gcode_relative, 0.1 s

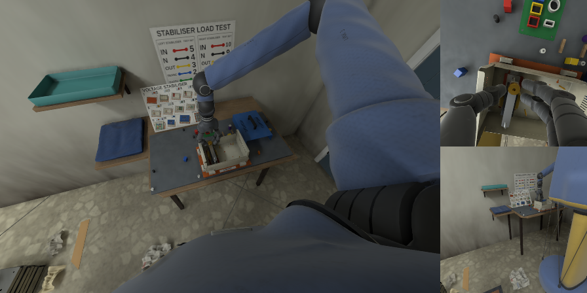R 663 -128 903, 0 0 -100, 14 -99 0, 28, tips 0 -26 176, 15 25 178, -15 25 178. Base. Head -17 53. Camera 128 -27 1571, 58 -18 -80, -30 -96 0

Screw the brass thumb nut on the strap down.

G91 G1 X-0.6 Y-0.4 Z-0.4 A-0.1 B0.0 C10.1 S29.2
